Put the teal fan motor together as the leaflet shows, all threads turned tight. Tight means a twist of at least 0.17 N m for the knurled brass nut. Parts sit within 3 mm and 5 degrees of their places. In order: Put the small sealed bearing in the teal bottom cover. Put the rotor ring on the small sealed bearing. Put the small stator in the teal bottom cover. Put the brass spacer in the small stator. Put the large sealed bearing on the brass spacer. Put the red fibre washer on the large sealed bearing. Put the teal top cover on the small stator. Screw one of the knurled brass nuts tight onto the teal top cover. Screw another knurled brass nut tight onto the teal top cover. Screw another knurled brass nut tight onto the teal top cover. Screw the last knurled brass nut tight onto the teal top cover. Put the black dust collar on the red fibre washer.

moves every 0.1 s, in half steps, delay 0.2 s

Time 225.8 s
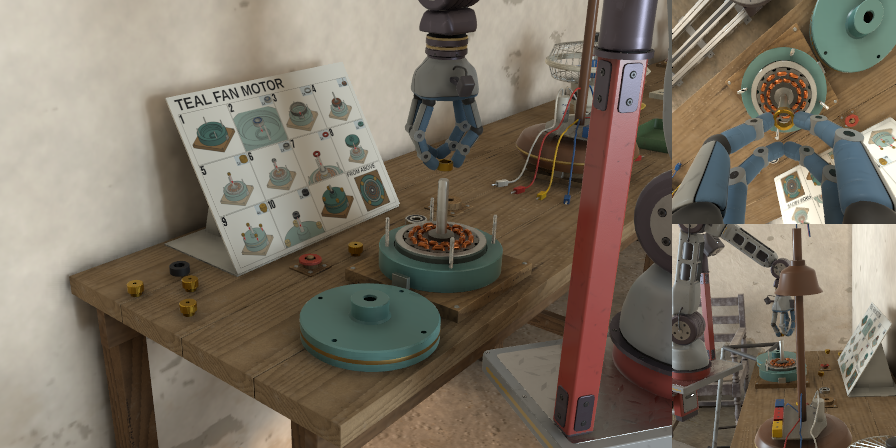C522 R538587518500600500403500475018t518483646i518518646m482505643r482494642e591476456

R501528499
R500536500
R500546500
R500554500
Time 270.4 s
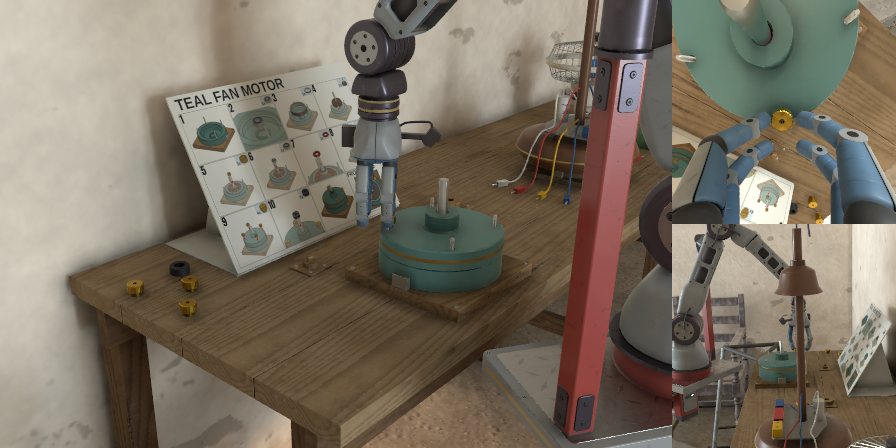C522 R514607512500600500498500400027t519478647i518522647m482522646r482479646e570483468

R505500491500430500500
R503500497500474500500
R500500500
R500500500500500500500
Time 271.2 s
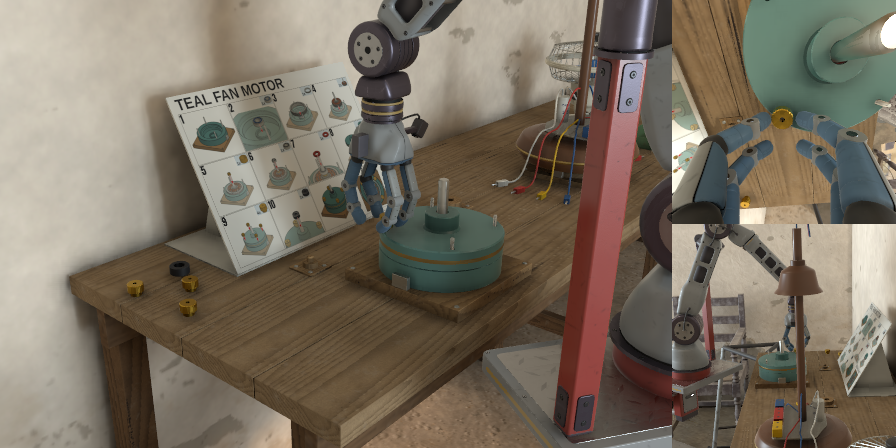C522 R515607509500600500567500426025t519479647i518521647m482522646r482479646e571482466

R499504504500522500500t500499499i500499499m500495500r500504500
R496502510500558500500t500511497i500486495m500489496r500511496
R493502516500598500500t500520493i500475489m500479490r500521490
R495500517499618501500t500525489i500466482m500473484r500527484
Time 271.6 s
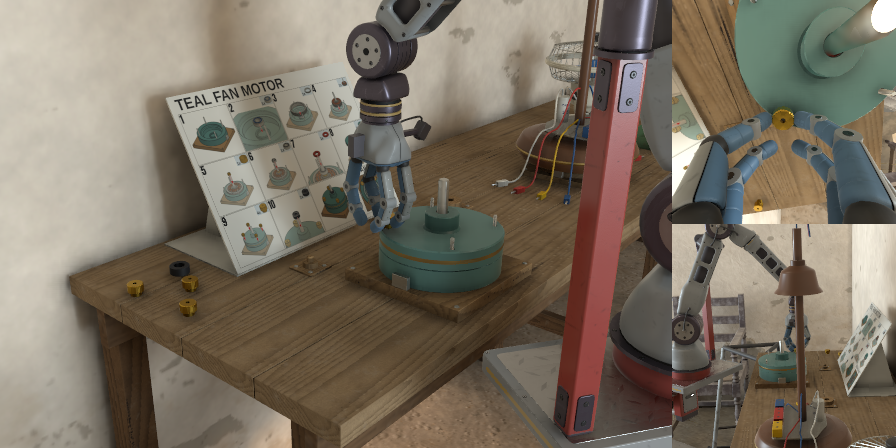C522 R514608510500600500554500416022t519480646i518518647m482515646r482485646e570482467

R499500518499620501500m500481489r500520489
R503500517500622500500t500521490i500470485m500485492r500515492
R506500517500622500500t500514495i500479492m500494498r500506498
R510500515499622501500t500516494i500478491m500492497r500508497
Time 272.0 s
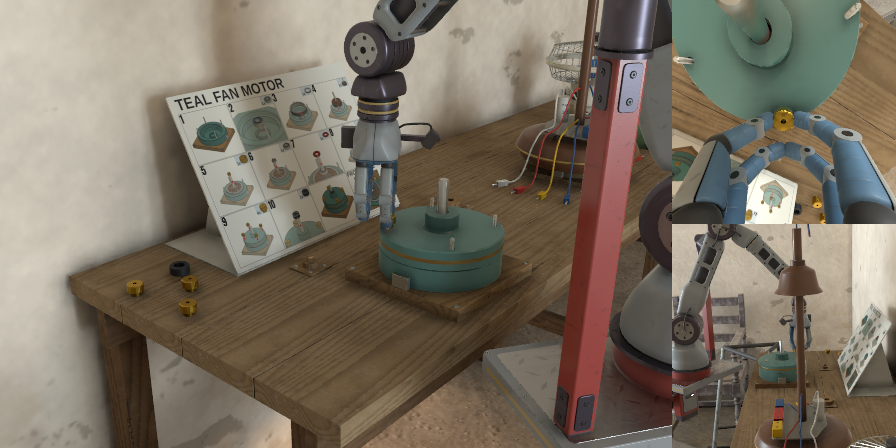C522 R514608514500600500462500407017t519483646i518516646m482506642r482495642e569484470

R514500511499622501500t500518493i500475489m500489495r500512495
R516500507500622500500t500520491i500472487m500486493r500514493
R517500505500622500500t500522490i500471486m500485492r500515492
R518500501500622500500t500521491i500472486
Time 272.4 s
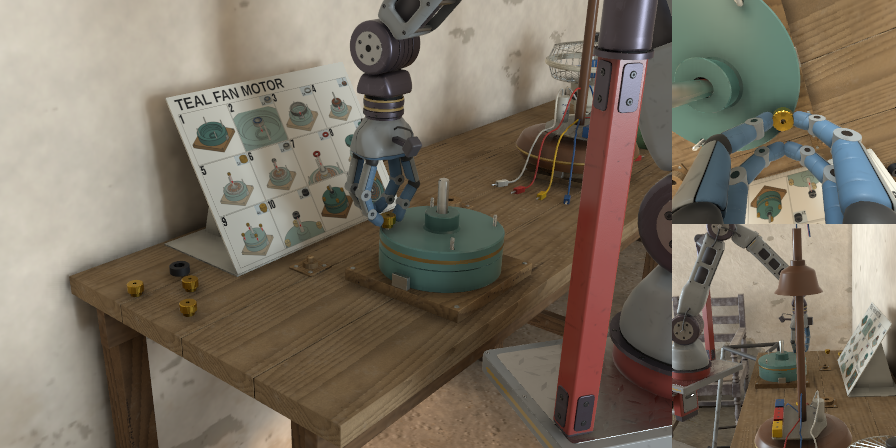C522 R516608516500600500408500461017t518483647i518516647m482506642r482495642e570484470

R517500497499622501500i500473487m500486493r500514493
R515500492500622503500t500520492i500474488m500487494r500513494
R514500488501622501500t500518493i500477490m500490496r500510495
R511500486500622500500t500519492i500475489m500488494r500511494
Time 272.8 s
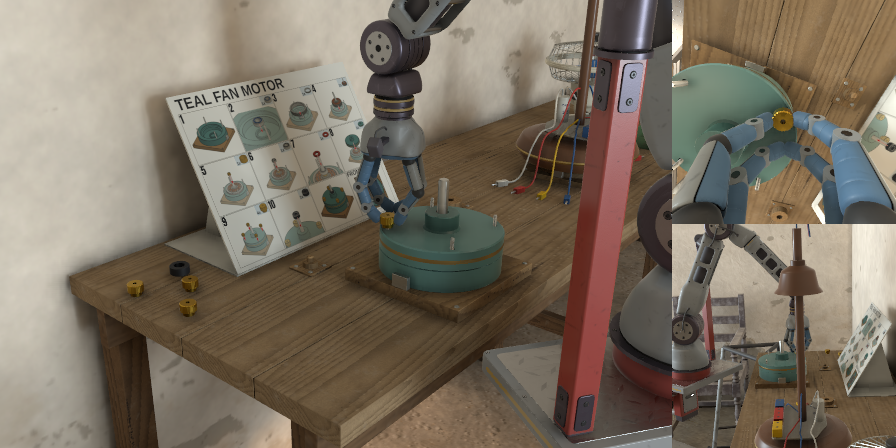C522 R520608516500600500417500556017t518483647i518516647m482506642r482495643e573482470

R507500484499622501500t501518492i500476489m500489494
R504500481499622501500t501517493i500477490m500490495r500510495
R499500480500622500500i499478490r500509495
R495500482500622500500i499478490
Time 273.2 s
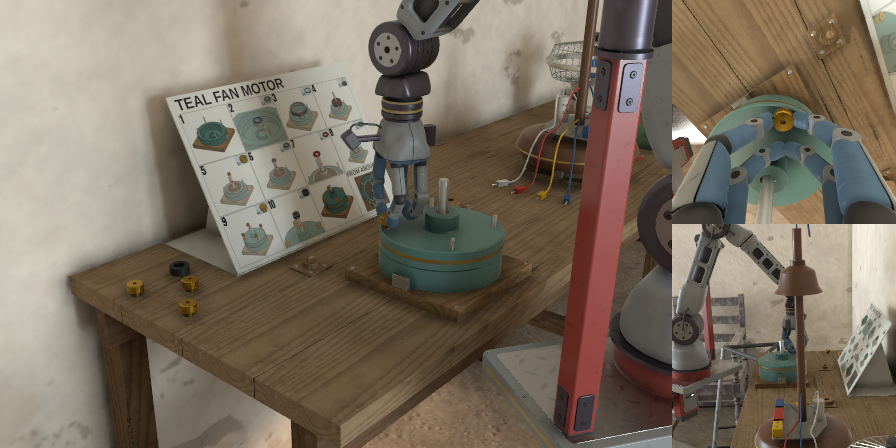C522 R522608513500600500481500598017t518483647i518516647m482506643r482495643e574482468

R491500483499622501500i499478490m500491495
R487500485499622501500i499478490m500491496r500509496
R484500488500622500500
R481500491500622500500
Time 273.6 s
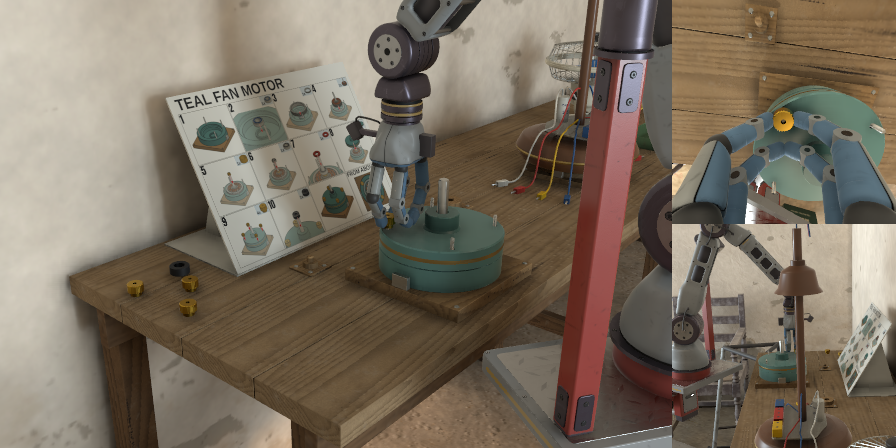C522 R521608510500600500564500577017t518483647i518517647m482506642r482495643e575481466

R480500495500622500500
R480500501500622500500
R482500502500614500500t500515494i499478490m500492496r500508496
R489500503501572501500
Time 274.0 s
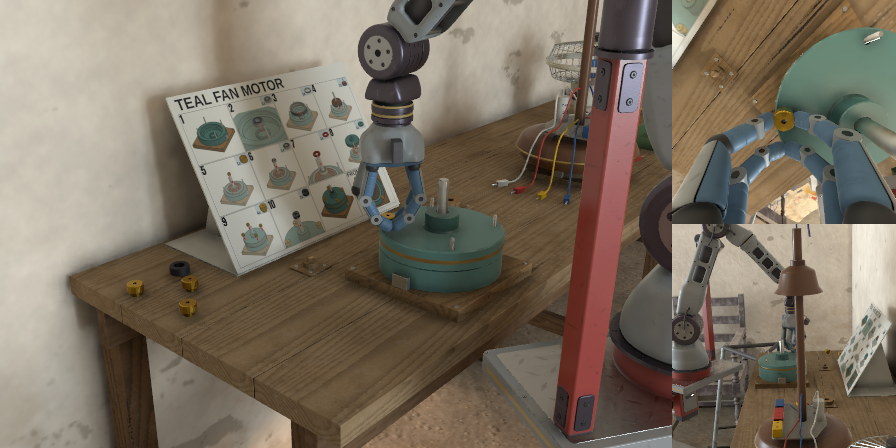C522 R518608508500600500600500498017t518484647i518517647m482506643r482495643e573481466

R496500502501528501500t500514494i499478490
Rt500512496i499481493m500495498r500505498
Rt500508497i499487495m500501500r500499500
Rt500505499i499491498m500502501r500498501
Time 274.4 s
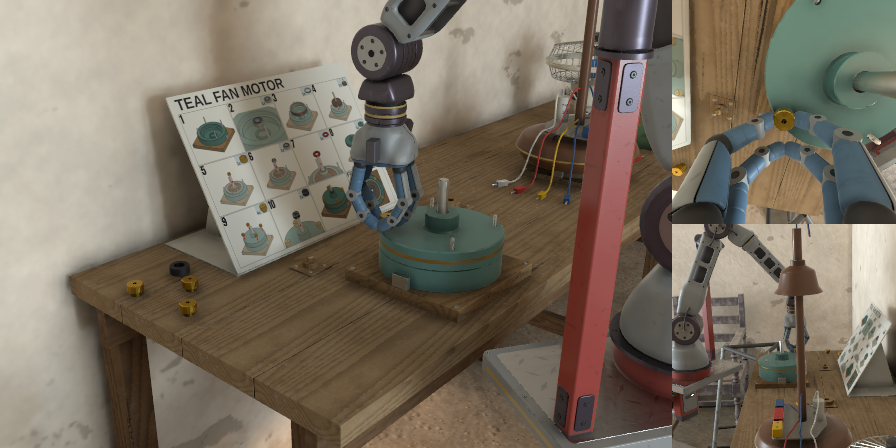C522 R516608508500600501590500456017t518484647i518517647m482506643r482495643e572482466

R500500500500492500500t500502499i500497499m500500501r500501500
R501500499500484500500t500500499i500499500m500499500r500501500
R504500498500474500500i500500499m500499499r500501499
R507500498500462500500t500499500m500500499r500500499
R510500498500430500500i500500499m500501499r500499499
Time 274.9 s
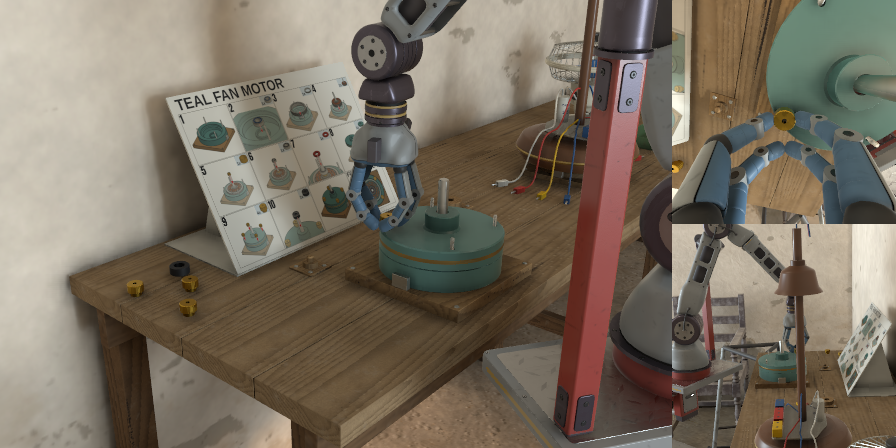C522 R516608508500600501592500461020t518482647i518519648m482508644r482493644e572482466

R516498498500400500500t500497500i500502500m500503500r500497500
R517496502500384500500t500495500i500504500m500508502r500491502
R517496508501380499500t500496500i500503500m500510503r500489503
R516498509501380499500t500499500i500501500m500510503r500490503
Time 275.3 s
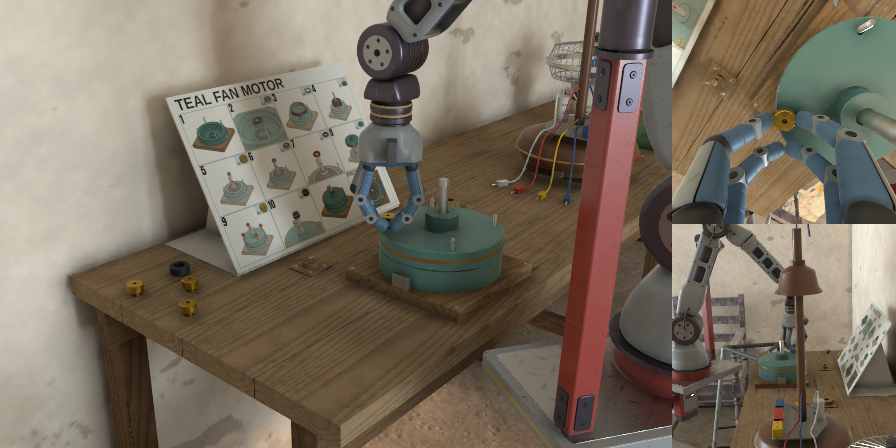C522 R518608508500600500600500509023t518481647i518521647m482509643r482492643e573481465

R513500512501380499500r500493502
R510500515501380499500m500504501
R506500517501380499500r500497501
R502500518499380499500m500502500
